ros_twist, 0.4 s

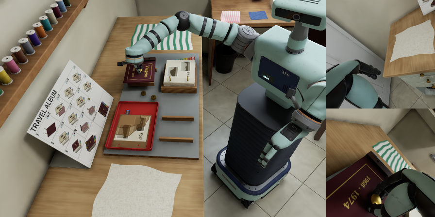R 514 -519 1019, -2 -4 -100, -59 -81 4, 16, tips 12 24 105, 20 52 106, 5 53 105. L 497 259 1205, 0 0 -100, -100 0 0, 81, tips 13 10 103, 18 -89 104, 3 -90 105. Base. Camera 903 391 1798, -32 -58 -75, -82 56 -8

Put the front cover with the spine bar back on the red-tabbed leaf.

right_twist: {linear: {x: 0.000, y: -0.001, z: 0.008}, angular: {x: 0.00, y: 0.00, z: 0.00}}
right_gripper: {position: 0.001}
right_thumb: {thumb_x: 0.000, thumb_y: 0.000, thumb_z: 0.000}
right_index: {index_x: 0.000, index_y: 0.000, index_z: 0.000}
right_middle: {middle_x: 0.000, middle_y: 0.000, middle_z: 0.000}
left_twist: {linear: {x: 0.000, y: 0.000, z: 0.000}, angular: {x: 0.00, y: 0.00, z: 0.00}}
left_gripper: {position: 0.081}
left_thumb: {thumb_x: 0.000, thumb_y: 0.000, thumb_z: 0.000}
left_index: {index_x: 0.000, index_y: 0.000, index_z: 0.000}
left_middle: {middle_x: 0.000, middle_y: 0.000, middle_z: 0.000}
cmd_vel: {linear: {x: 0.000, y: 0.000}, angular: {z: 0.000}}
